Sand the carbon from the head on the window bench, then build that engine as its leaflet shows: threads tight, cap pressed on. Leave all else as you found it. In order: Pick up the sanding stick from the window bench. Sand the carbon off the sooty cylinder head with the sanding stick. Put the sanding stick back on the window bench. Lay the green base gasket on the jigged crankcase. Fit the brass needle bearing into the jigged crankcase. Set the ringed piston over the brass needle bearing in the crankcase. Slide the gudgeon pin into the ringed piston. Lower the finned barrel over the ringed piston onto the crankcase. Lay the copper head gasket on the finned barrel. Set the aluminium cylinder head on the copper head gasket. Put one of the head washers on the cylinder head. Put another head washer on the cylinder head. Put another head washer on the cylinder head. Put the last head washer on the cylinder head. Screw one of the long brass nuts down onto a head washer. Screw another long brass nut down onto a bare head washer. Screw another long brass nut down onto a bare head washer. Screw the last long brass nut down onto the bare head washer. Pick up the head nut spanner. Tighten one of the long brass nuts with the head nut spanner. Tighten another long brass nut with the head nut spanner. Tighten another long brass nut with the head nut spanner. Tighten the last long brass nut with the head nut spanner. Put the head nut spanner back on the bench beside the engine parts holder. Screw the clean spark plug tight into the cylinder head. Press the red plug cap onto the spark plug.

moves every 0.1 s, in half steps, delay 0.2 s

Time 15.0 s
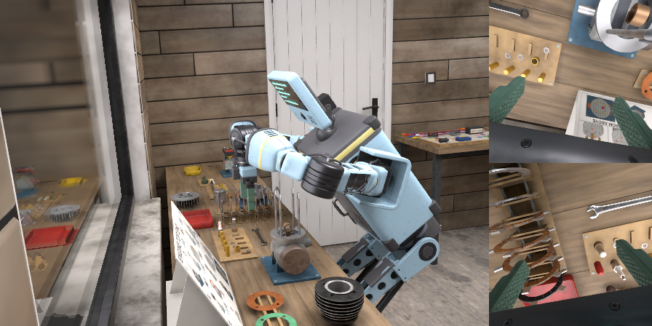C513 R495623686500600500519500402110e501584762 L497613597500600501520501402110e549578544

hold
hold
R473496485500484500460
R445494471500466500460
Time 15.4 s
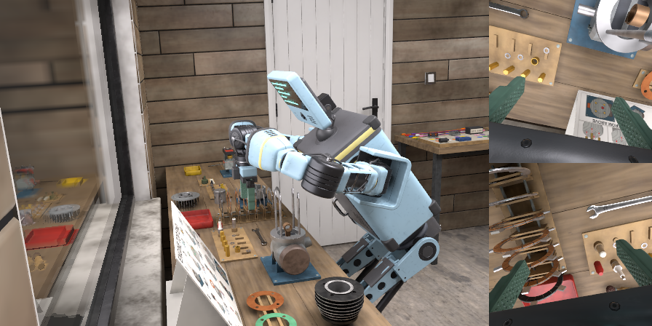C513 R495623686499600499519500402110e501584762 L497612598500600501520501402110e549578544

R424502457500452500460
R411512449500442500460
R406522446501438502470e480508427
R406532446501438502500
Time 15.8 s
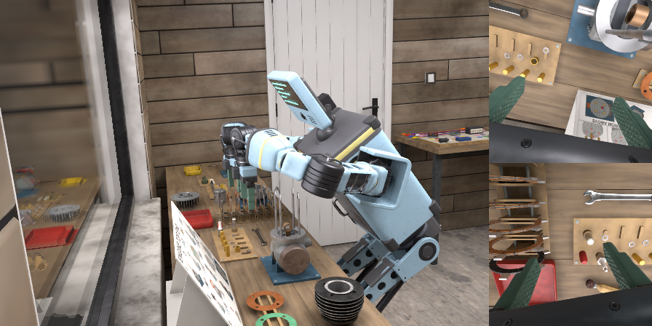C513 R482622679500600499546499411073e498585755 L497612598500600501520500402110e549578544

R407542448500438500500
R411550449498436501500
R416556453500438503500
R423562458500442503500
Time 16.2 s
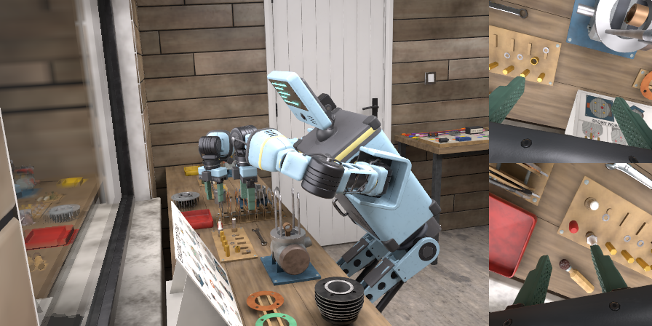C513 R462629667501600500581499442050e494588738 L497612598500600501520500402110e549578544

R441564465498452501500
R459562476500466503500
R479556489500482503500
R492544496e501516494
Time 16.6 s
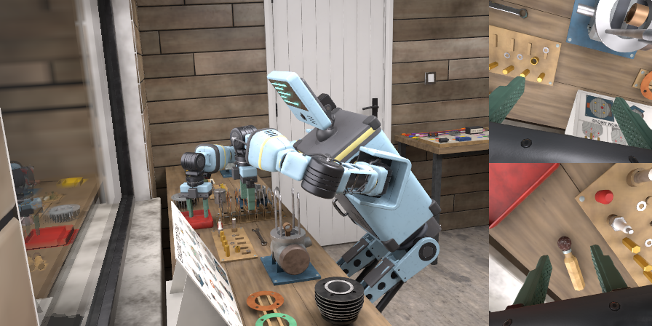C513 R447643659501600500598499478050e494595721 L497613597500600501520501402110e549578544

R497526500
hold
R502500499500500500500
hold
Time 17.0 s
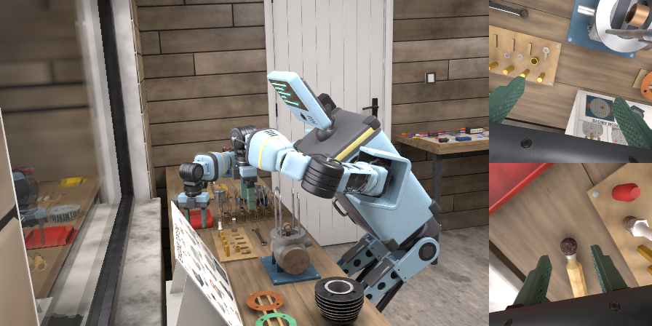C513 R445650658500600500598500483050e494599717 L497612598500600501520501402110e549578544

R500504500500500500492
R496520498
R492538496500502500500
R495544496
R499540498
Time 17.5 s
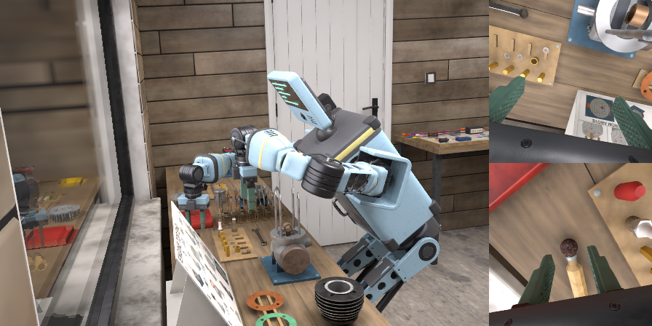C513 R445653658500600500598500483042e494600717 L497612598500600501520501402110e549578544

R500536500
R500532500
R500520500
R500506500
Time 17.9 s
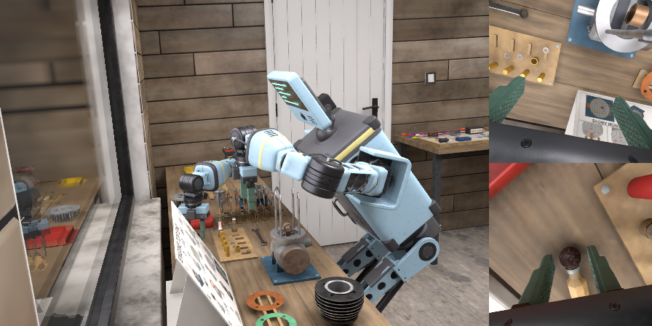C513 R444662657500600500598500482042e495605715 L497612598500600501520501402110e549578544

hold
R500502500500500500460
R500502500500500500460
R500502500502500499460
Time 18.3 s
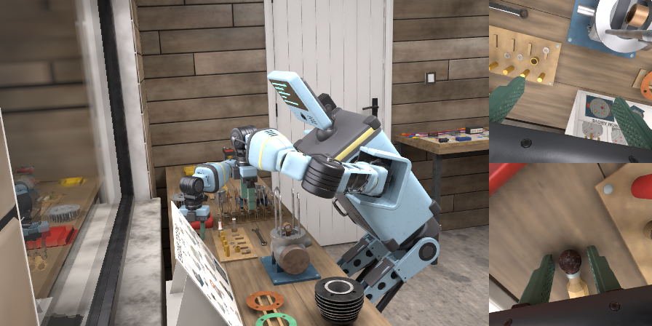C513 R444663657500600500598500482042e495606715 L497612598500600501520501402110e549578544

hold
hold
hold
R508476501
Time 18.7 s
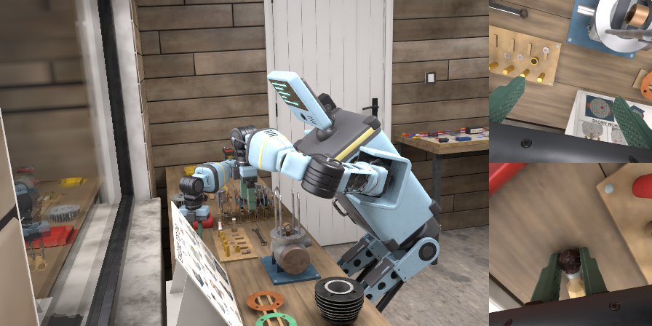C513 R444663657500600500598500482024e495606715 L497612598500600501520501402110e549578544

R517446502
R520416503e495454526
R524404502e496446521
R525398503e499446518
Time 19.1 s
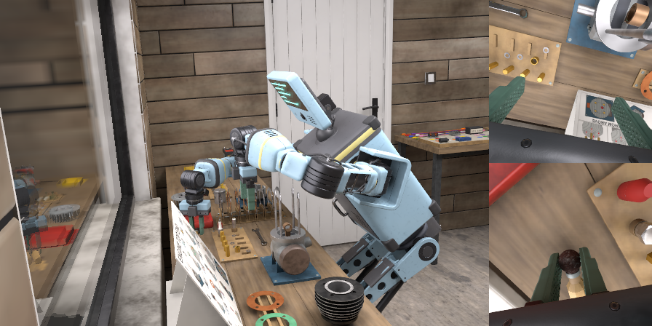C513 R446656658500600500598500482024e494603717 L497613598500600501520501402110e549578544

R525404503499500498500e501452517
R521414504e503458513
R520428503e503466508
R516442501e503470500
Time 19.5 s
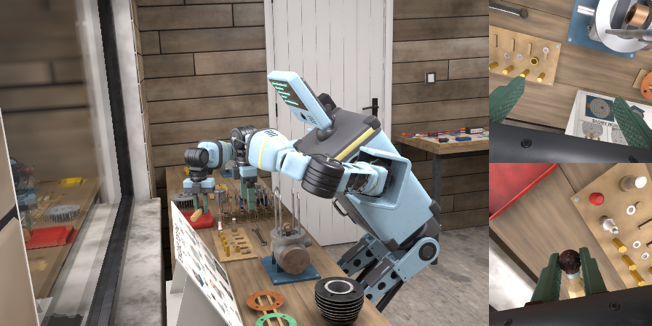C513 R452634658500600500598500482024e494592722 L497613598500600501520501402110e549578544

R510458500
R506478501
R501496502
hold
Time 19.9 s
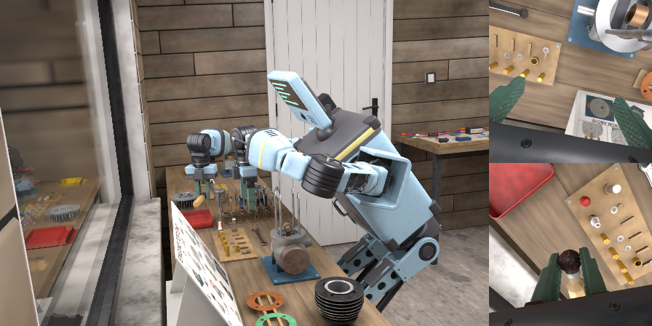C513 R455623659500600500598500482024e494585723 L497612598500600501520501402110e549578544

hold
hold
B500498499
B501495498
B501492496
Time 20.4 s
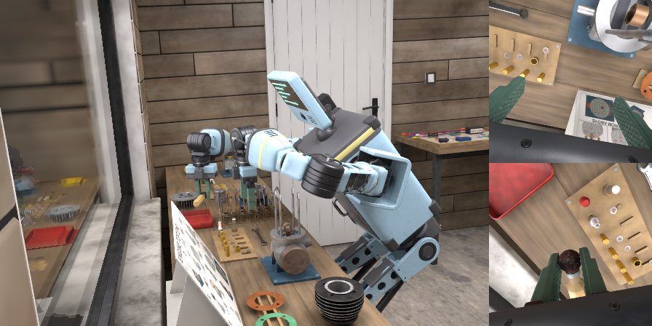C513 R455623659500600500598500482024e494585723 L497613598500600501520501402110e549578544

R498500501 B502489494
B502486493
B503482492
B503479490
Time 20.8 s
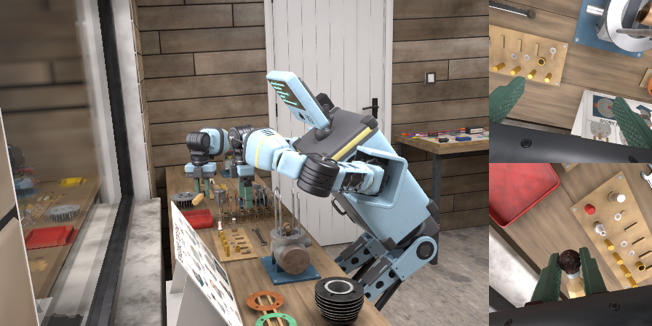C513 R453623665500600500598500481024e494585727 L495612603500600501519501402110e546578548

B504477489
B504475488
B504472487
B504470485
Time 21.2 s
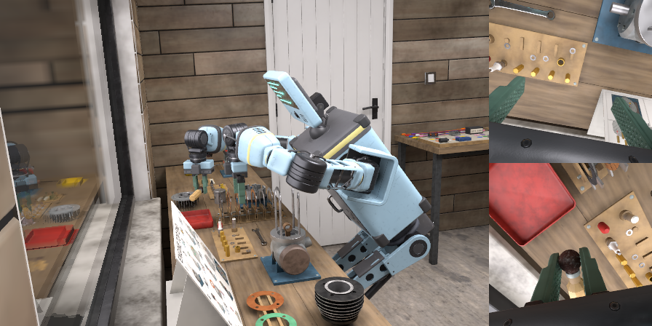C513 R450623679500600500597500478024e493585739 L490612616500600501516501401110e540578558

B505468484
B505466484
B505465483
B506464482
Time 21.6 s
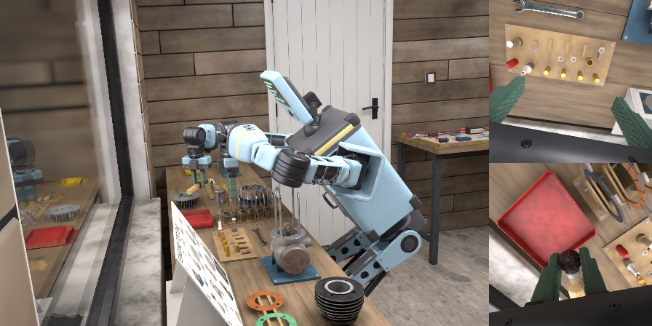C513 R446622699500600500596500473024e491585757 L483612634500600501511501401110e530578574

B506462482
B506462482
B506462481
B505461481
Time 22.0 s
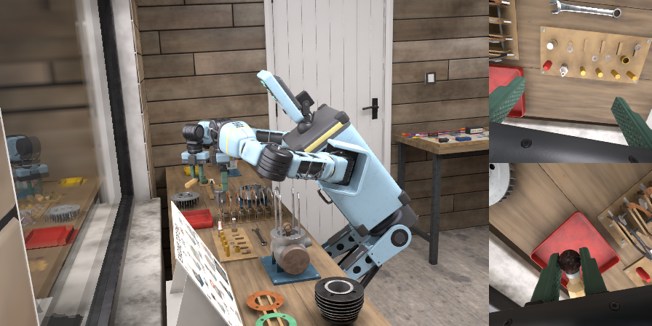C513 R442623724500600500595500468024e491585778 L475613657501600501506501400110e520578594

B505461482
B506462482
B506462481
B505463482
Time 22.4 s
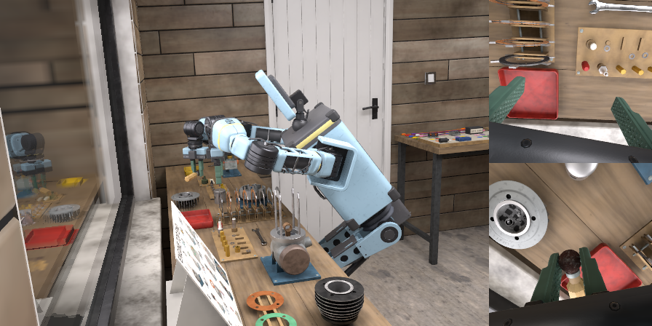C513 R440622750500600500593500462024e492585801 L469612681501600501500501400110e510578616

B505465483
B505467484
B505468484
B505469485
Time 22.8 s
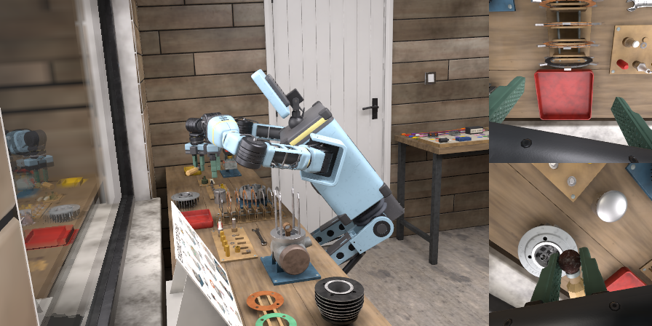C513 R439622775500600500590500457024e493585823 L465612704501600500495500400110e501578637

B505472486
B504475488
B503477489
B503479490
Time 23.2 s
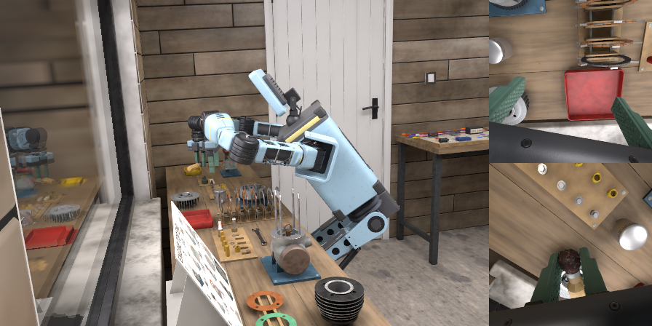C513 R439623795500600500588500453024e496585842 L461612724501600500490500400110e495578655

B503482491
B502486493
B502489495
B502492496
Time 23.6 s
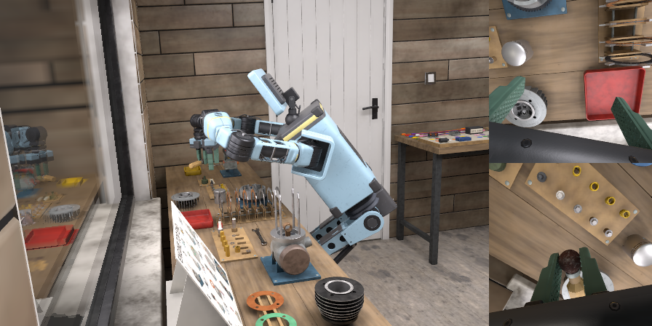C513 R440623808500600500587500451024e498585854 L460612736501600500487500401110e492578668

B501495498
hold
hold
hold
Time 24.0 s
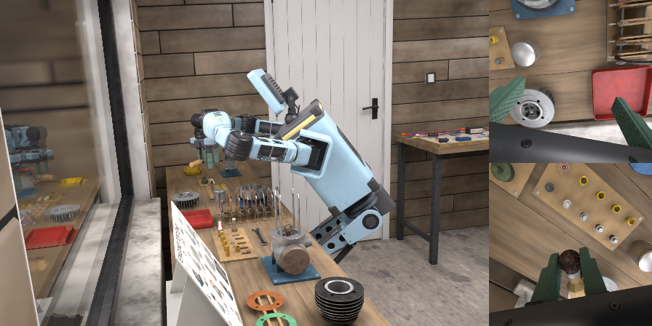C513 R440623813500600500587500450024e499585859 L460613741501600500486500401110e490578673

hold
hold
R499468498 L474492509517522512460
R494444489494494502500 L449484519532546526460
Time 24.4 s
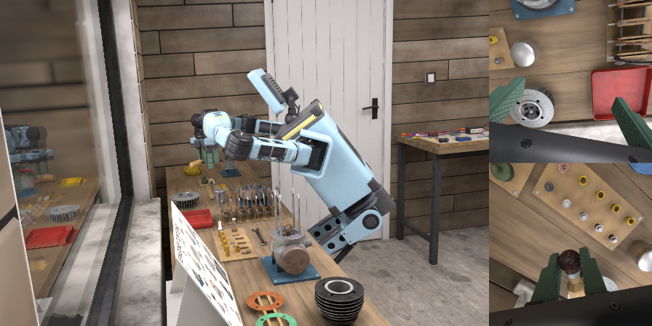C513 R440623812500600500587500450024e499585859 L460613740501600500486501401110e490578673

R475464451474476512500 L434480523541558537460
R454504417454456525500 L428478527543562543460
R439526393442444536500e495532504 L425476527540562550473e517538467
R436532386440442546500e492570496 L428474527538558557500e514538469
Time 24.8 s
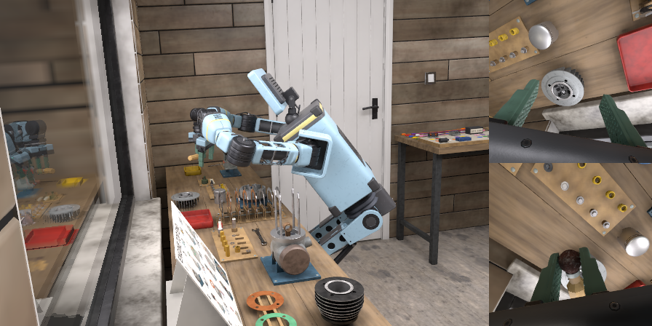C513 R437615805495599487592500462024e499583857 L449609745485595527452517414070e492582668

R440528392445448550500e489590486 L431470525534554562500e515542476
R448528406452458546500 L435476524529546558500
R460518428462468542500 L455496527519528538500
R470514447473478533500 L473514528508510517500
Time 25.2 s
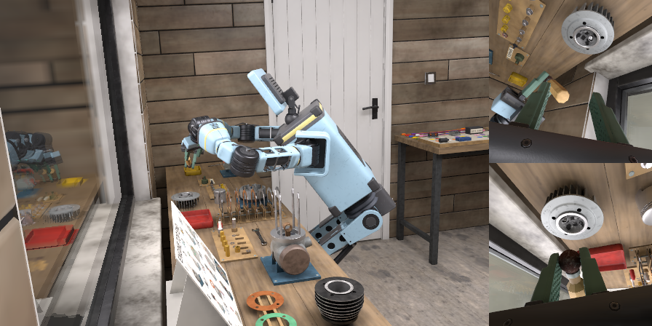C513 R424622782480580443597523498024e497596855 L433604751469573561415508448051e495591662

R485508474486490518500 L489512518
R496504491 L498504507501500502500
hold
hold
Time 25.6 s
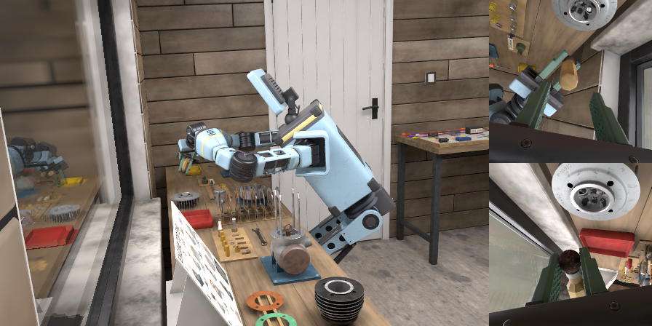C513 R418624772475565428591542506024e497607850 L428605755466565568410500456051e494596663

L498518511499502498492
L497536522
R500500500 L490542533
L483540538
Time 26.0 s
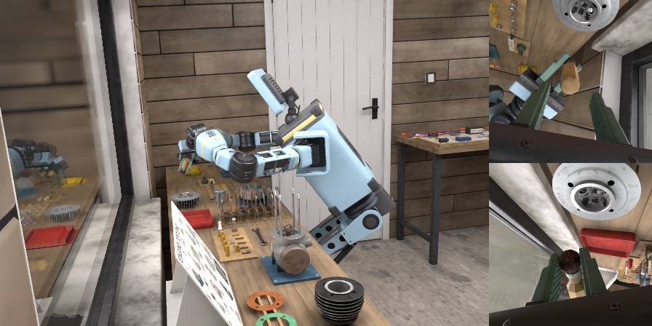C513 R418624772475565428591542506024e497607850 L428608757467565568410500457051e493597664

L480538540
L482536539
L484534535e485508527
L488526527e489504521
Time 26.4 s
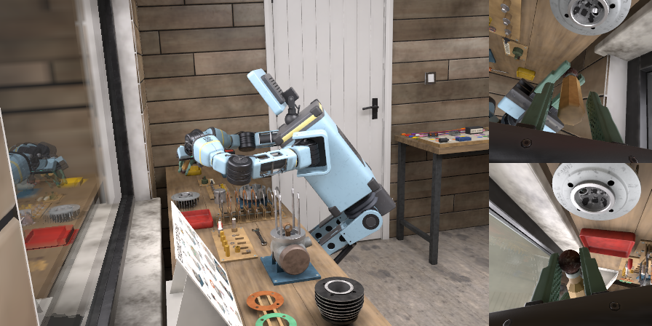C513 R418624772475565428591541506024e497607850 L424616765467565569410500457043e490601669

L494512515
hold
hold
L500500500500500500460
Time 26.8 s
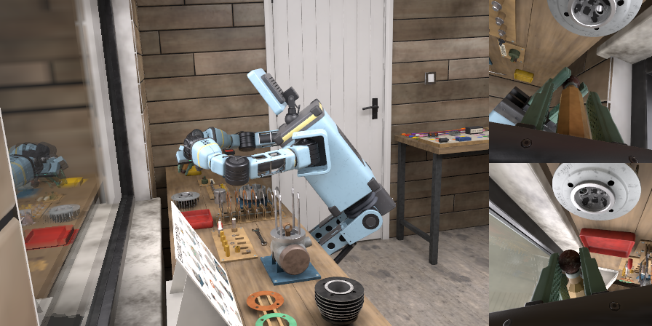C513 R418624772475565428591541506024e497607850 L422621770467565568410500457043e487602674

L500500500500500500460
L500500500500500500462
hold
hold
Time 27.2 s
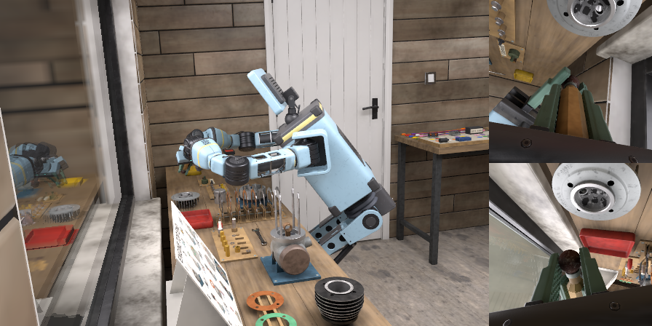C513 R418624772475565428591541506024e497607850 L422621770467565568410500457026e487602674

hold
R500500500498500501518
hold
hold
hold
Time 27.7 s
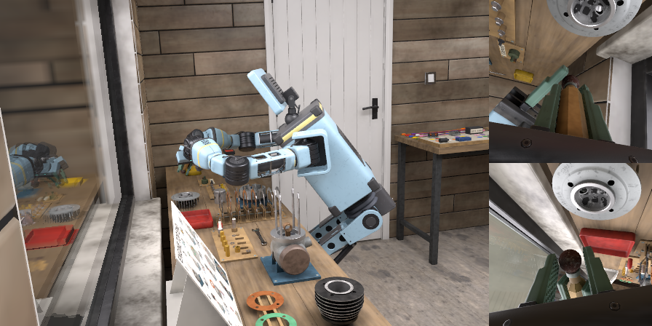C513 R418624772475564428591542506039e497607850 L422621770467565568410500457025e487602674

R503492510
R509478526
R513484523497512490540 L496498495494494489500
R511512502494534472540 L489498486485484474500
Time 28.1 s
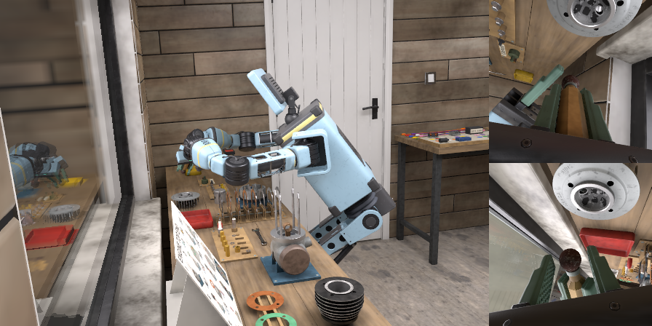C513 R419623774475564428591542506042e497607851 L422621770467565568410500457025e487602674

R508540481490550460540 L486498478477478463500
R504554469487556457500e502516499 L485498474472474456500
R503554468487550463500e500512493 L485498474472472456500
R504542472490540470500 L485496474470472457500
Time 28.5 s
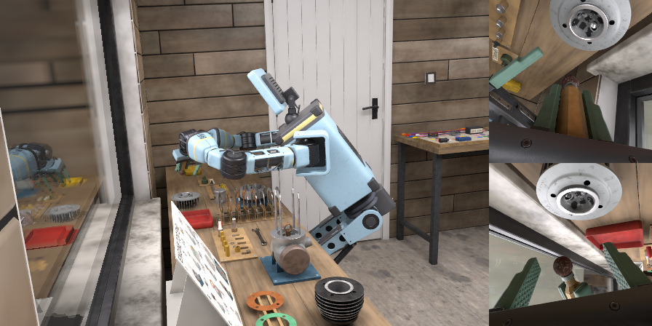C513 R421627773470566432595520477087e498608856 L420621766475579555418512445025e484597679

R504528482493528480500 L488496474471472459500
L490496477472474461500
L490496477477478463500
R498500501500500500500 L491494482480480470500
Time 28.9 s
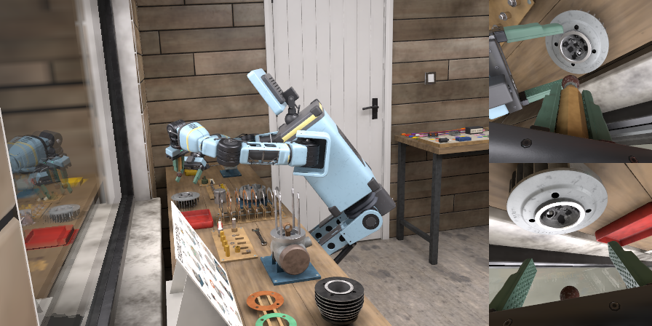C513 R422635768465568436588500452091e498611854 L417620760494594533437522425025e480588695

L495496486483484478500
L497498492492492489500
hold
hold
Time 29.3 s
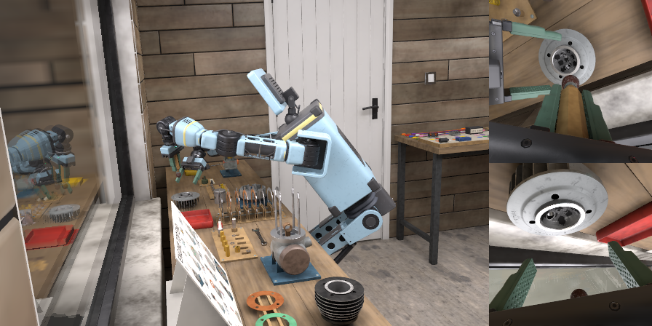C513 R421635768465568436588500452091e498611854 L415619757511597520453523415025e478582715

hold
R495524496491500504500 L503520510
R491546492480500510495 L507540520
R491552494480502510500 L508552524
